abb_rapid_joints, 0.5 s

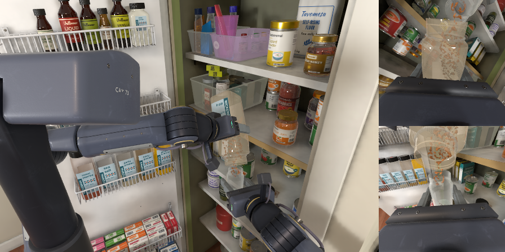R joints -64 -58 -35 143 -80 28 -143, 359 -204 1187, 89 43 -17, 44 -90 -1, 48. L joints -35 27 41 83 110 -52 -90, 414 -201 1315, 71 -53 -46, 29 82 -49, 70. Torso joints 522. Camera -168 -178 1648, 87 16 -47, 15 -99 -4
T_ROB_R: MoveAbsJ [-64.4,-57.5,-34.9,143.1,-80.5,28.4,-143.2], vmax, fine, tool0;
T_ROB_R: g_MoveTo 48.4;
T_ROB_L: MoveAbsJ [-34.9,27.3,41.4,83.0,109.8,-52.0,-90.3], vmax, fine, tool0;
T_ROB_L: g_MoveTo 69.6;
Set_torso [522.3];

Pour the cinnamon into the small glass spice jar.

T_ROB_R: g_MoveTo 43.5;
T_ROB_L: MoveAbsJ [-35.3,26.7,41.1,84.4,107.3,-50.6,-90.6], vmax, fine, tool0;
T_ROB_L: g_MoveTo 59.7;
